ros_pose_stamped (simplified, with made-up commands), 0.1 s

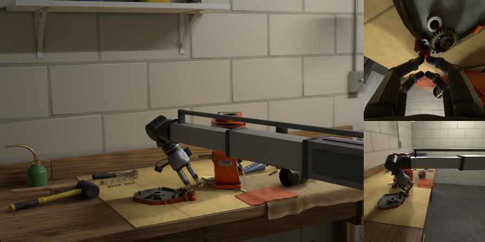R 775 -590 52, -45 -21 -87, 42 -91 0, 3, tips 18 -7 147, 18 12 146, -18 8 147, -18 -8 147. Camera 245 1074 531, 32 -94 -14, -95 -32 -2
pose: {position: {x: 0.7745, y: -0.5901, z: 0.0521}, orientation: {x: 0.944, y: 0.206, z: -0.253, w: 0.056}}
gripper: {position: 0.0032}
thumb: {thumb_x: 0.0182, thumb_y: -0.0075, thumb_z: 0.1467}
index: {index_x: 0.0184, index_y: 0.0118, index_z: 0.1464}
middle: {middle_x: -0.0184, middle_y: 0.0079, middle_z: 0.1468}
ring: {ring_x: -0.0184, ring_y: -0.0080, ring_z: 0.1467}

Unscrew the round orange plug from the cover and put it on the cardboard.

pose: {position: {x: 0.7750, y: -0.5906, z: 0.0521}, orientation: {x: 0.938, y: 0.229, z: -0.252, w: 0.062}}
gripper: {position: 0.0005}
thumb: {thumb_x: 0.0182, thumb_y: -0.0040, thumb_z: 0.1447}
index: {index_x: 0.0184, index_y: 0.0058, index_z: 0.1444}
middle: {middle_x: -0.0184, middle_y: 0.0025, middle_z: 0.1438}
ring: {ring_x: -0.0184, ring_y: -0.0026, ring_z: 0.1438}
